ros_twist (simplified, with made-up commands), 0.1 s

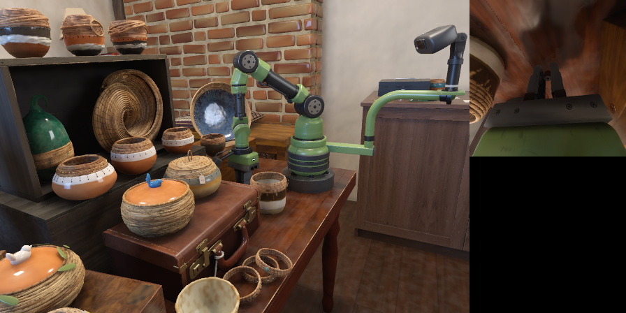R 168 -165 687, 0 0 -100, -24 -97 0, 13. Camera 998 308 1081, -81 -49 -30, -50 86 -6

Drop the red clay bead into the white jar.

twist: {linear: {x: 0.003, y: 0.015, z: 0.102}, angular: {x: 0.00, y: 0.00, z: 0.00}}
gripper: {position: 0.000}
